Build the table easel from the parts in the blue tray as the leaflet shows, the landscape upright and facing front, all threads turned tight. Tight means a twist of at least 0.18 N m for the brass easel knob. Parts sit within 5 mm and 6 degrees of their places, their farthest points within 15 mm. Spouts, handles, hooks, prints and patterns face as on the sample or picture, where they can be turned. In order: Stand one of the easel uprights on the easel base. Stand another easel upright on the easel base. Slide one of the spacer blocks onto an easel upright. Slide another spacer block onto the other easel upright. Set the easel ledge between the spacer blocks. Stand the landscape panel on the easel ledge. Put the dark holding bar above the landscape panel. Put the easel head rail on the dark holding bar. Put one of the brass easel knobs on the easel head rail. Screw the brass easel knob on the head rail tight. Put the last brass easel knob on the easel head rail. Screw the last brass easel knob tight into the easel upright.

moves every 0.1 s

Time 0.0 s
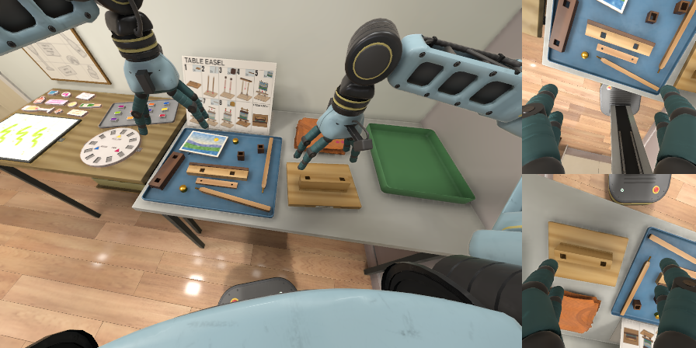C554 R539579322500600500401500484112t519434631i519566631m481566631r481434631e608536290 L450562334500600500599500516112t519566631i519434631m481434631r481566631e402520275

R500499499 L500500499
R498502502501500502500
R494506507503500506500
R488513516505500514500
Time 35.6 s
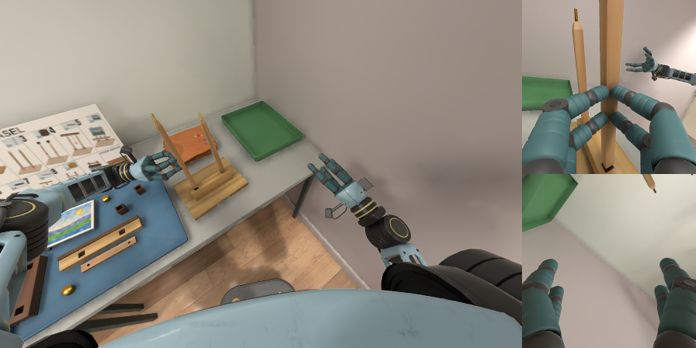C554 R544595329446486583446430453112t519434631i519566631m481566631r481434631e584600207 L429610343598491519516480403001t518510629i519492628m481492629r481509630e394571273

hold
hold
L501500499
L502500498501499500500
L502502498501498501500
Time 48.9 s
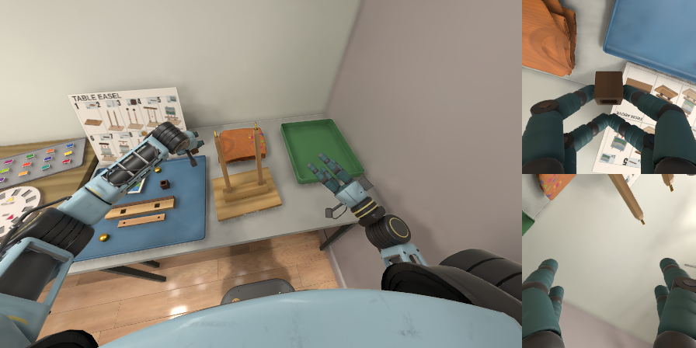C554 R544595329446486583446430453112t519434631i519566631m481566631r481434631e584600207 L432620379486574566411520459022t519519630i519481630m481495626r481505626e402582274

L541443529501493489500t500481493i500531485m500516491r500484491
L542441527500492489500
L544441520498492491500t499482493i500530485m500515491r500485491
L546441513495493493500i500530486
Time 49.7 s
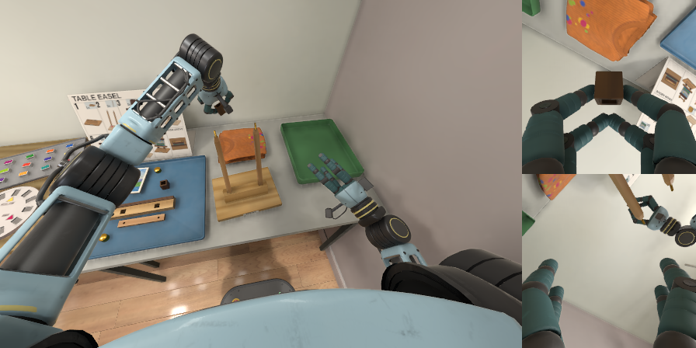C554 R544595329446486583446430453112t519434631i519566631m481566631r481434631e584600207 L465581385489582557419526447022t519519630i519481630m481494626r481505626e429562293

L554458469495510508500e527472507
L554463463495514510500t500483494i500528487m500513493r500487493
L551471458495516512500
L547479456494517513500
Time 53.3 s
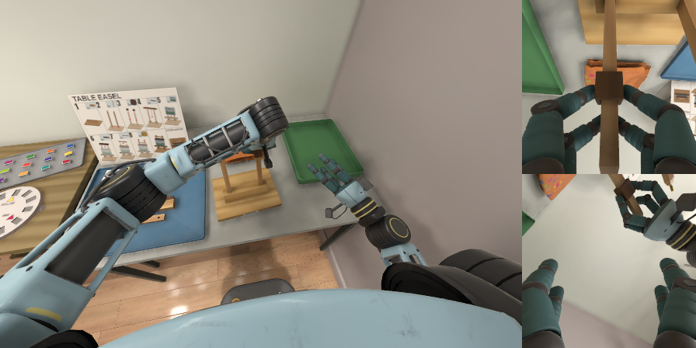C554 R544595329446486583446430453112t519434631i519566631m481566631r481434631e584600207 L496604354486584553403500474022t519519630i519481630m481494627r481505626e437573292

L503551488
L502551488e497520491
L502549489
L502546489
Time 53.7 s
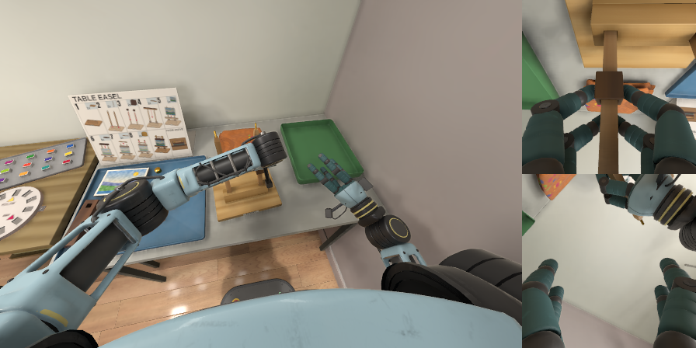C554 R544596329446486583446430453112t519434631i519566631m481566631r481434631e584600207 L497622351487584553403501475022t519519630i519481630m481494627r481505626e436581288

L501538491i501528487
L501530492i501528487
L501522494i501528487
L500515496i501528487
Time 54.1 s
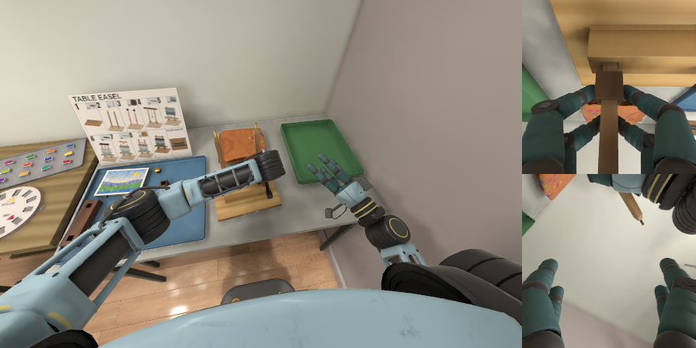C554 R544596329446486583446430453112t519434631i519566631m481566631r481434631e584600207 L498632348487584553403501475022t519519630i519481630m481494627r481505626e436585286

L500509497i501528487
L500505498i501528487
Li501528486
L500501499i502528486
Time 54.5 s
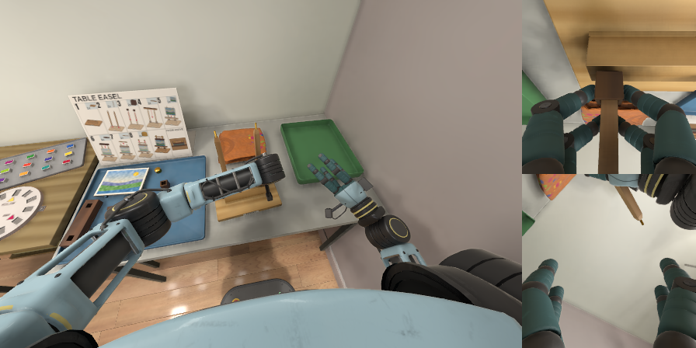C554 R544596329446486583446430453112t519434631i519566631m481566631r481434631e584600208 L498635348487584553403501475022t519519630i519481630m481494627r481505626e437586285

Li502528486
Li502528486
Li502528486
Lt500488496i501522491m500510495r500490495
L499498500t500496499i500508498m500503499r500497499
L499497500t500501500i500499500m500499500r500501500
Lt500503500i500497500m500497500r500503500
Lt500504500i500495500m500495500r500505500
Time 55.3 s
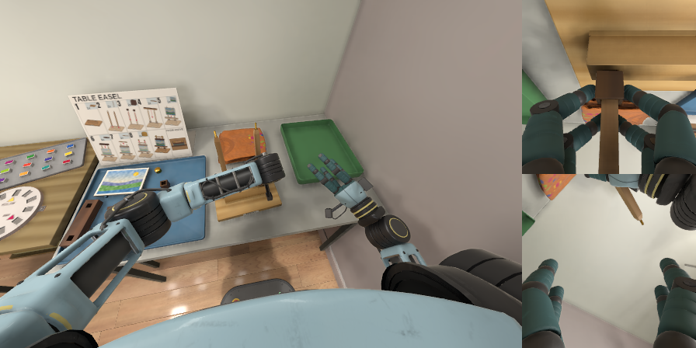C554 R544596329446486583446430453112t519434631i519566631m481566631r481434631e584600208 L498634348487584553403501475027t519522631i519479631m481492627r481507627e437586285

L499498498t500510500i500490500m500484502r500516502
L500496495t500507500i500493500m500483503r500518503
L501489490t500503500m500485503r500515503
L502480485m500491502r500509502
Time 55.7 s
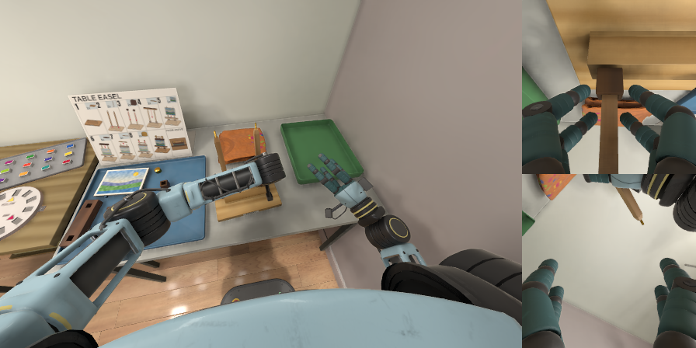C554 R544596329446486583446430453112t519434631i519566631m481566631r481434631e584600207 L498633347487584553403501475042t519530631i519471631m481477630r481523630e436586285

L501469477499501499500m500495501r500505501
L497462470498503498500
L483461464496506496500
L466465463493508495500m500499500
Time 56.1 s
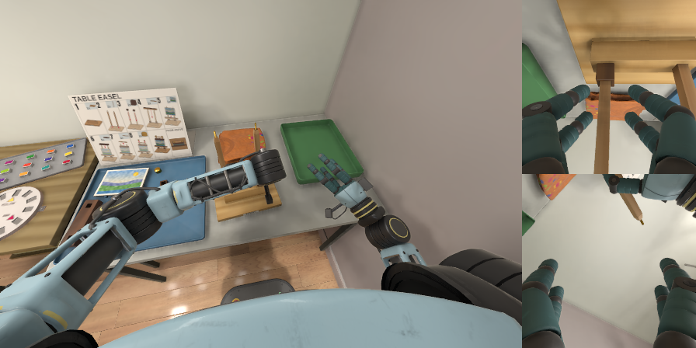C554 R544596329446485583447430453112t519434631i519566631m481566631r481434631e583600207 L497621338491585551402503478042t519529631i519471631m481472631r481528631e430585285

L448472466491508493500e439497483
L436477470489507493500e432495475
L429480475489505494500e431491468
L427481479490505495500
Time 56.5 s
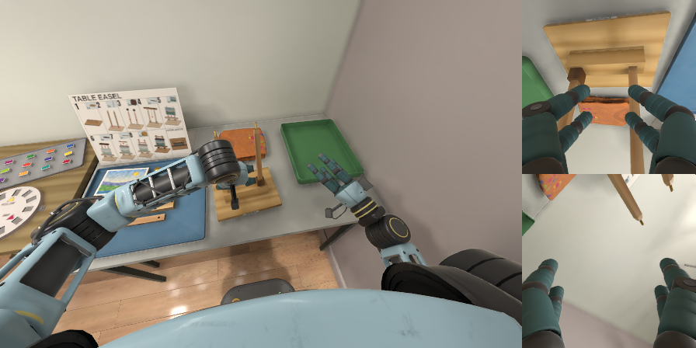C554 R544595329446486583446430452112t519434631i519566631m481566631r481434631e584600208 L478612327503591542401509486042t519529631i519471631m481472631r481528631e408584277

L426483485493504497500r500501500
L426487493
L429496507498500501500
L434506521501498503500
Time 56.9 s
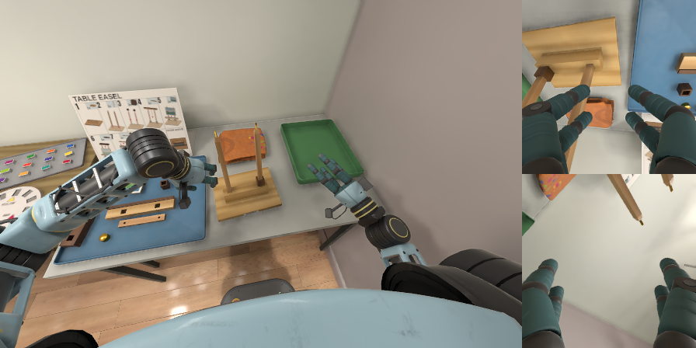C554 R544595329446486583446430452112t519434631i519566631m481566631r481434631e584600208 L453608325507593536401512489042t519529631i519471631m481471631r481529631e389578263

L440519533504495505500
L446528539507493507500
L448536539509492509500
L448540536511492510500
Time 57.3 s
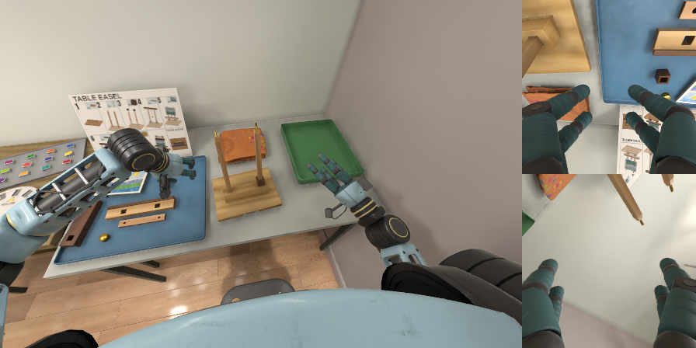C554 R544596329446486583446430453112t519434631i519566631m481566631r481434631e584600208 L433616337498591542402506483042t519529631i519471631m481471631r481529631e385577257

L444540530514492510500
L440537524516492510500
L439534520518493508500
L443531517517494506500
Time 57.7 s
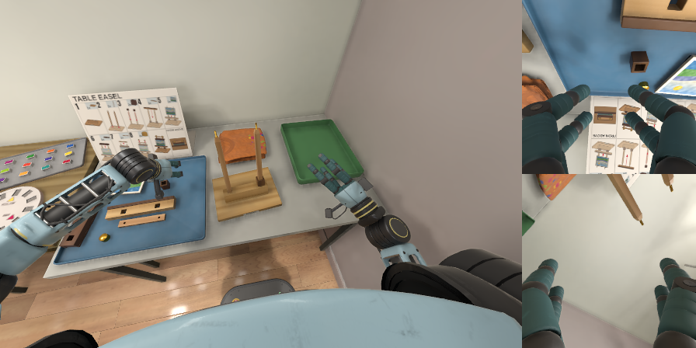C554 R544595329446486583446430453112t519434631i519566631m481566631r481434631e584600208 L412630348484582556403499474042t519529631i519471631m481471631r481529631e383579251

L454525513514496503500
L468519509511498502500
L483511505
hold
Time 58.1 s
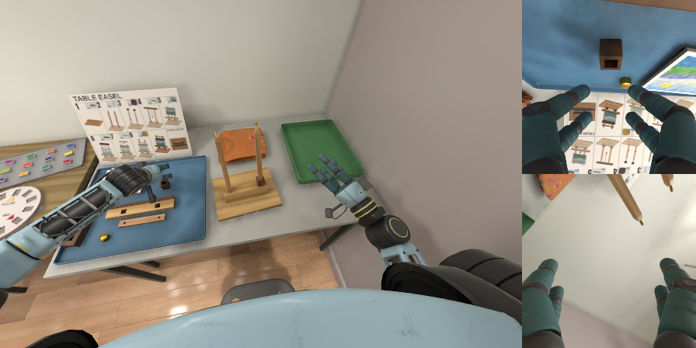C554 R544595329446486583446430453112t519434631i519566631m481566631r481434631e584600208 L399637352480573566404500471042t519529631i519471631m481471631r481529631e382580246

hold
hold
hold
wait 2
L502499500
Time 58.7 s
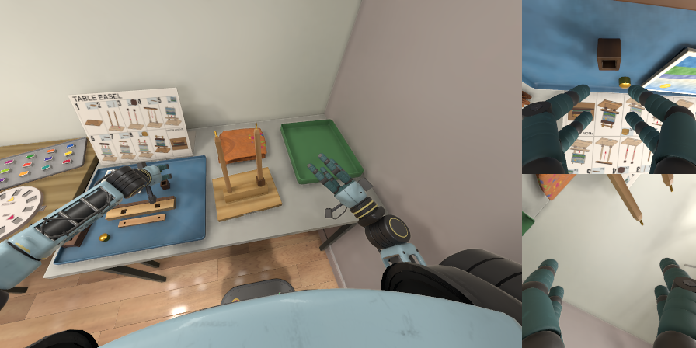C554 R544595329446486583446430453112t519434631i519566631m481566631r481434631e584600208 L398637352480572566404500471042t519529631i519471631m481471631r481529631e382581246

hold
hold
hold
L500504499m500501500
L500510499t500496500i500506499m500506499r500494499
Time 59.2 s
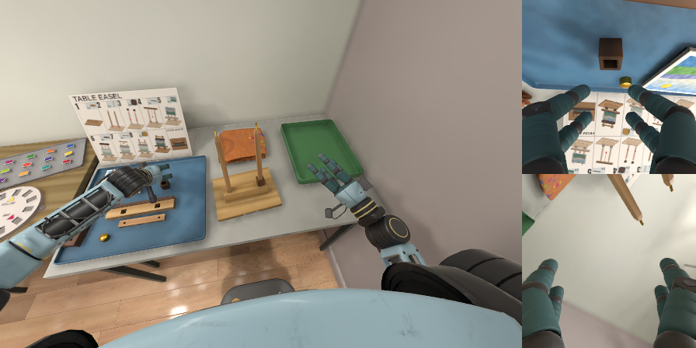C554 R544595329446486583446430453112t519434631i519566631m481566631r481434631e584600208 L399637353480572566404500471042t519529631i519471631m481472631r481529631e382581247

L500518499t500500501i500500501m500500501r500500501
L500523500501500500500t500496499i500507499m500507499r500493499
L500524500t500501501i500498501m500498501r500502501
L500521499t500501500
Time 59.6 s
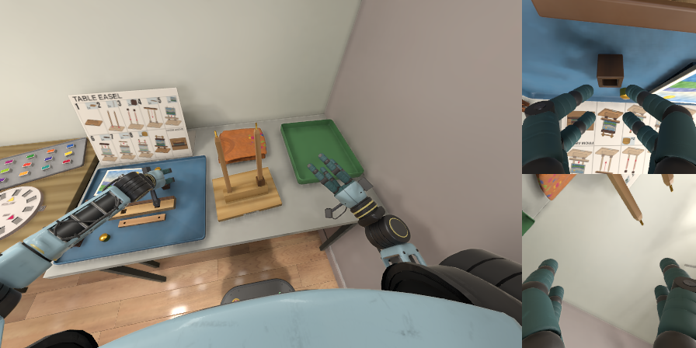C554 R544595329446486583446430453112t519434631i519566631m481566631r481434631e584600208 L399645353480572567404500471035t519526631i519475630m481476631r481525631e384584247

L500514499
L500508499m500498500
L501504499
hold
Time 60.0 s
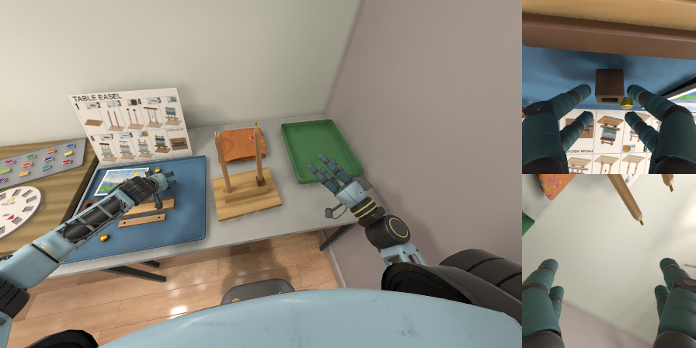C554 R544595329446486583446430453112t519434631i519566631m481566631r481434631e584600208 L398649353480572567404500471040t519528631i519472631m481472631r481528631e385586247

hold
L500499499
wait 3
Lt500489500i500511500m500511500r500489500
Lt500493498i500512497m500512497r500487497
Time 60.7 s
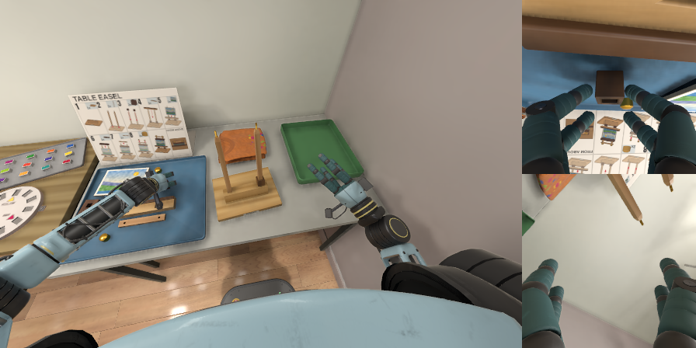C554 R544595329446486583446430453112t519434631i519566631m481566631r481434631e584600208 L398649353480572567404500471030t519523631i519476631m481477631r481523631e385586247

Lt500497500i500504500m500504500r500496500
Lt500498500i500503499m500503499r500497499
Lt500485495i500521492m500520492r500480492
Lt500474488i500537479m500536480r500464479
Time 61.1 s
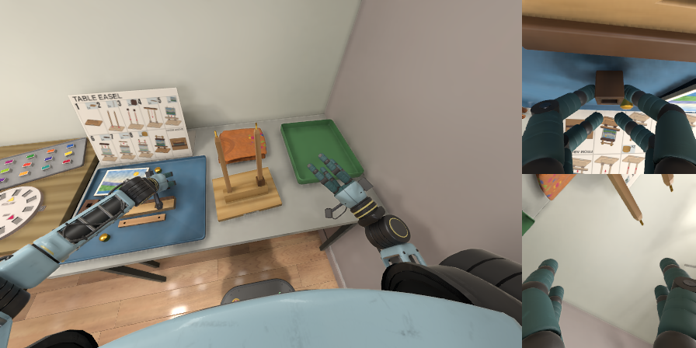C554 R544595329446486583446430453112t519434631i519566631m481566631r481434631e584600208 L398649353480572567404500471023t519519630i519481630m481491627r481509627e385586247

Lt500470484i500543471m500538474r500462473
Lt500473486i500542473m500525482r500475482
Lt500474488i500541475m500524484r500476484
Lt500475489i500540476m500523485r500477485
Lt500476489i500539477m500522486r500478486
Lt500476490i500538479m500521487
Lt500477490i500537479m500520487r500479487
Li500536480m500519488r500480488
L500498499t500478491i500535481m500519489r500481489
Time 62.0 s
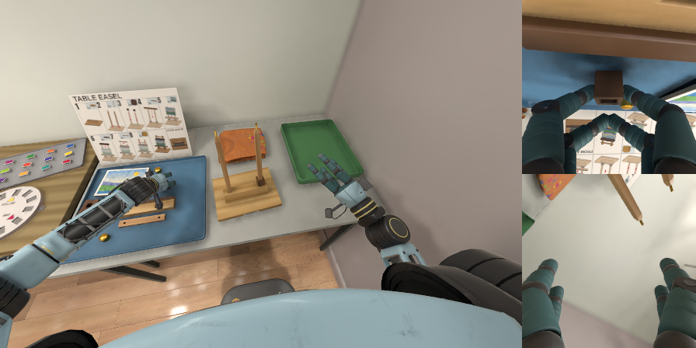C554 R544595329446486583446430453112t519434631i519566631m481566631r481434631e584600208 L398649353480572567404500471021t519519630i519481630m481495626r481505626e385586247

L500495499t500479491i500534482m500518489r500482489
L502488499499501501500
L504479499499502500500t499480492i500533483m500517490r500483490
L511468501497506500500
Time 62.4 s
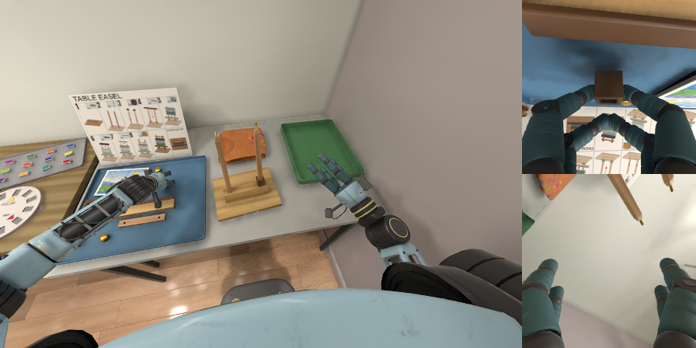C554 R544595329446486583446430453112t519434631i519566631m481566631r481434631e584600208 L399646353480572566404500472022t519519630i519481630m481495626r481505626e384584247

L519458503496511499500m500516490
L529450504493517498500
L538445505492522497500i500532484m500516491r500484491
L544443505491526497500
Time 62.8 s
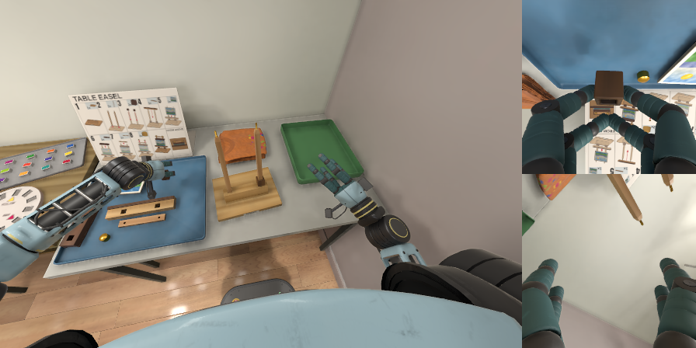C554 R544595329446486583446430453112t519434631i519566631m481566631r481434631e584600208 L408630354493577564401500489022t518519630i519481630m481495626r481505626e382578249

L548443505492529496500
L550444505492532496500t501481493
L550444504493533495500
L550444503493534495500
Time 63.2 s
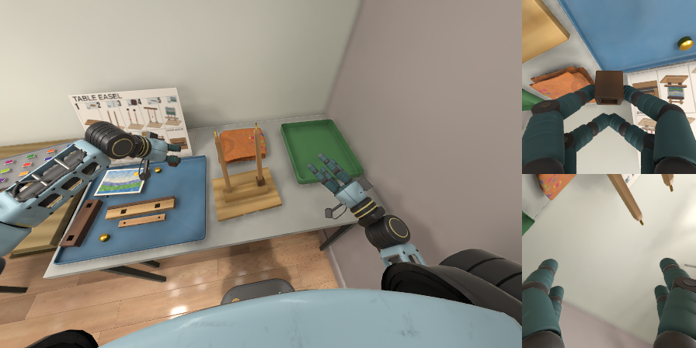C554 R544595329446486583446430453112t519434631i519566631m481566631r481434631e584600208 L425611355517582554403505524022t519519630i519481630m481495626r481505626e383572257

L549444502494534494500i500531485m500515492r500485492
L548442503496535494500t500481493i500530485m500514492
L546441503497534493500t500482493i500529486r500486492
L544440503499534492500m500513492
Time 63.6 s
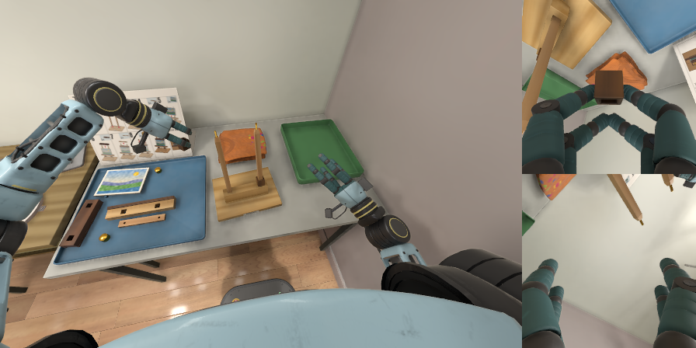C554 R544595329446486583446430453112t519434631i519566631m481566631r481434631e584600207 L442591356542583536421513560022t519519630i519481630m481495626r481505627e389567269

L544441502500533491500t500483494i500528487m500513493r500487493
L545446499502532490500m500512493e530479533
L548455494503530489500r500488493
L545470491503526490500i500527487
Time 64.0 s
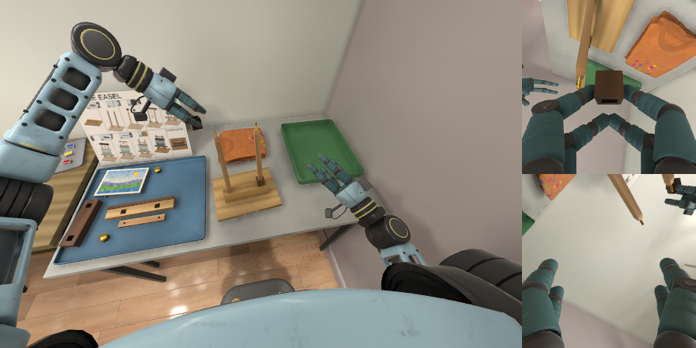C554 R544595329446486583446430453112t519434631i519566631m481566631r481434631e584600207 L458572356562577516452520586022t519519630i519481630m481494626r481505627e399560281

L538487489502521491500
L525500490501514494500
L513507492t499484494i500527488m500511494r500489494
L505508495
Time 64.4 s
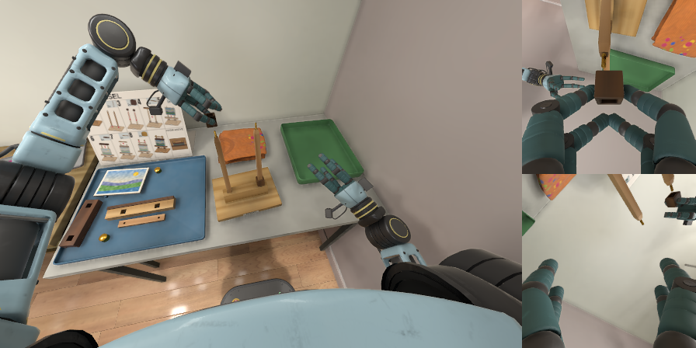C554 R544595329446486583446430453112t519434631i519566631m481566631r481434631e584600207 L469570352570572504472521594022t519519630i519481630m481494626r481505627e405561285

hold
hold
hold
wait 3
L499499498
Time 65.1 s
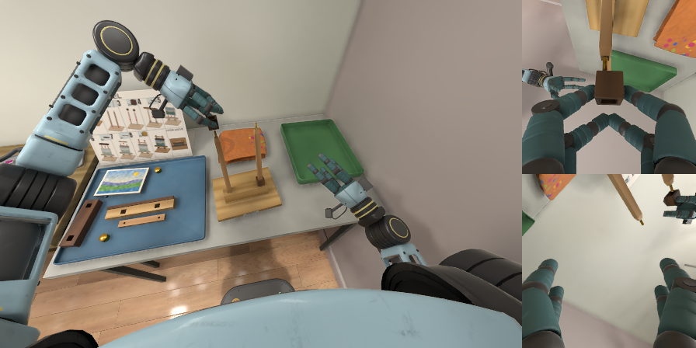C554 R544595329446486583446430453112t519434631i519566631m481566631r481434631e584600207 L469571352570571504472521594022t518519630i519481631m481494626r481505627e405562284

hold
hold
hold
L501501498
L501503497500501501500
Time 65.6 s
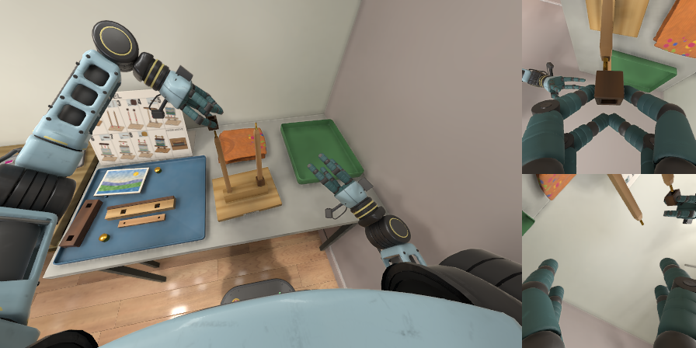C554 R544595329446486583446430453112t519434631i519566631m481566631r481434631e584600207 L469571352570571504472521594022t518519630i519481631m481494626r481505627e405562284

L502506495
L502509493499501501500
L502513493
L502515494
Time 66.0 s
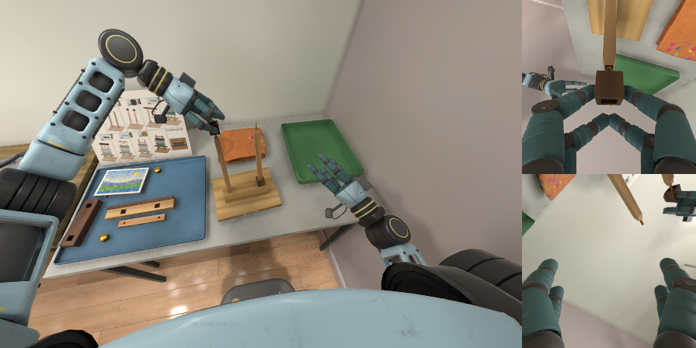C554 R544595329446486583446430453112t519434631i519566631m481566631r481434631e584600207 L470575350569572503473522594022t518519630i519481631m481494626r481505627e404564283

L501517495
L501518495
L501519495
L501522494
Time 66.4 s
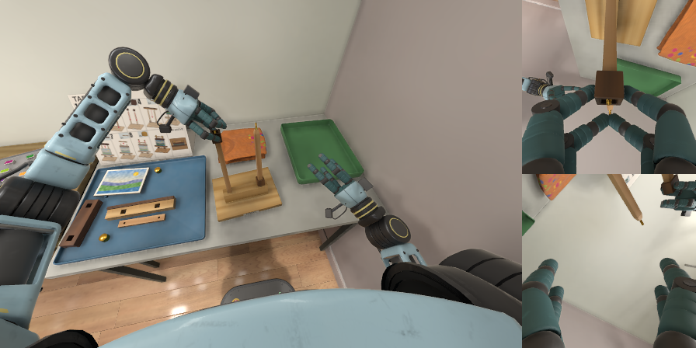C554 R544595329446486583446430453112t519434631i519566631m481566631r481434631e584600207 L470581349569572503473522594022t518519630i519481631m481494626r481505627e403568282

L501529493i499527488
L502536491i499527488e493515489
L502543490i499527488
L502547489t501484494i499527487
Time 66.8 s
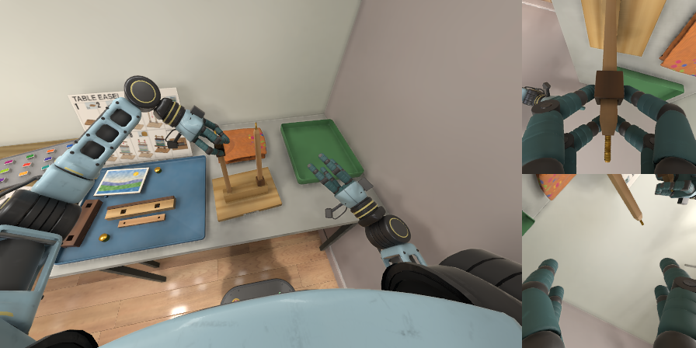C554 R544595329446486583446430453112t519434631i519566631m481566631r481434631e584600207 L471595346569572503473522594022t518519630i519481631m481494626r481505627e401573278

L502550489i499527487
L502551488i498527488
L502551488i498527488
L502551488i499527487
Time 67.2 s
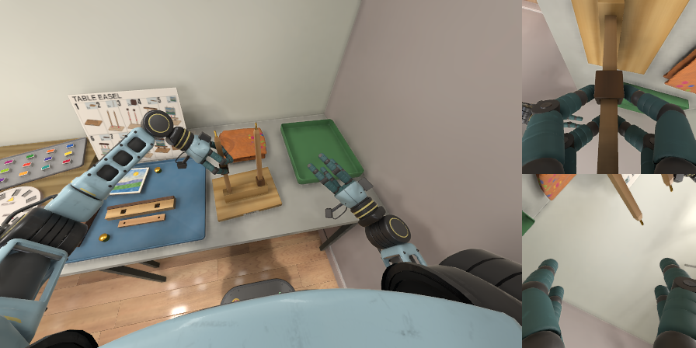C554 R544595329446486583446430453112t519434631i519566631m481566631r481434631e584600207 L472613342569572503473522594022t519519630i519481631m481494626r481505627e400581273

L502549489i499527487
L502546490i499527487
L502538491i499527487
L501531493i499527487
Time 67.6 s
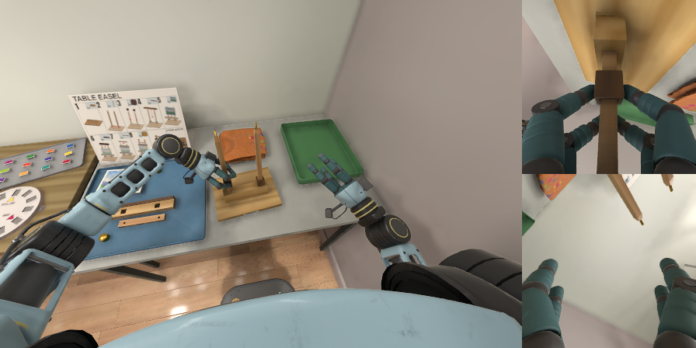C554 R544595329446486583446430453112t519434631i519566631m481566631r481434631e584600207 L472628339569572503473522594022t519519630i519481631m481494626r481505627e401587269

L501522494i499527487
L501515496i499527487e500502498
L501509497i499527487
L500505498i499527487
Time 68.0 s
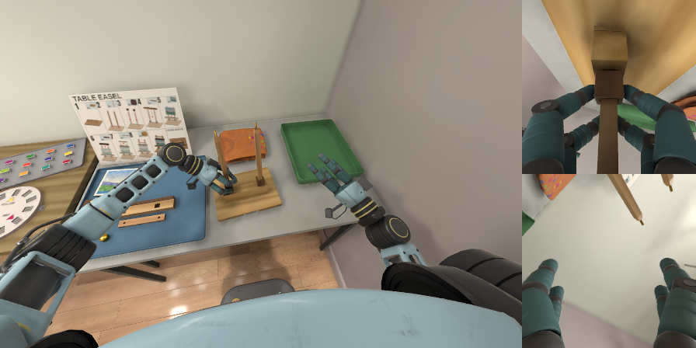C554 R544595329446486583446430453112t519434631i519566631m481566631r481434631e584600207 L473634338569572503473522594022t519519630i519481631m481494626r481505627e401589268

Li499527487
L500501499
hold
hold
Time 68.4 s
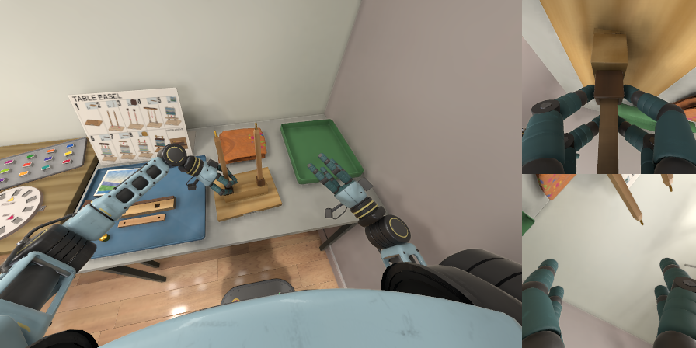C554 R544595329446486583446430453112t519434631i519566631m481566631r481434631e584600208 L473634338569572503473522594022t519519630i519481631m481494626r481505627e401589268

L500498499t500488496i499521491m500509495r500491495
L500498500t500496499i500507498m500503499r500497499
L500498500t500501500i500499500m500499500r500501500
Lt500503500i500497500m500497500r500503500
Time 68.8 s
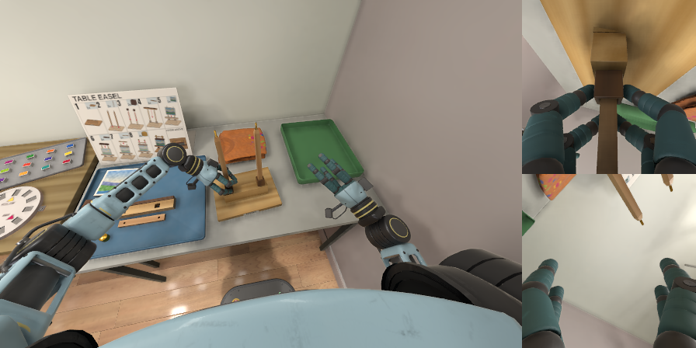C554 R544595329446486583446430453112t519434631i519566631m481566631r481434631e584600207 L473634338569572503473522594026t519521630i519479631m481493627r481507627e401589268

L498498499t500505500i500496500m500495500r500505500
L496496498t500518500i500483500m500477503r500523503
L490490498t500528500i500473500m500464504r500536504
L483484498t500529500i500470500m500460503r500540503
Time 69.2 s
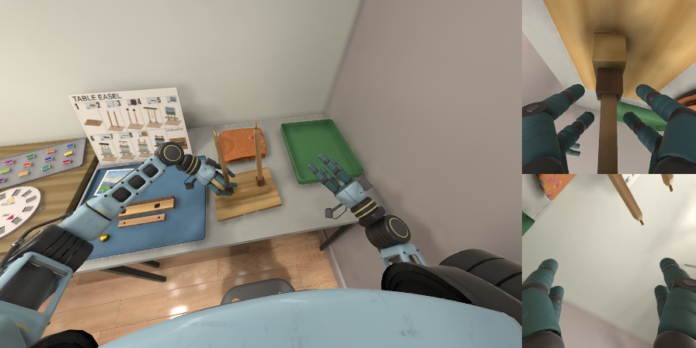C554 R544595329446486583446430453112t519434631i519566631m481566631r481434631e584600207 L470632338569572503473522594068t519543631i519460632m481467631r481532631e400588267

L474476498498498501500t499518500i500480500m500471501r500529501
L467472497495494502500
L463476497488486505500r500508499
L463486496480477508500
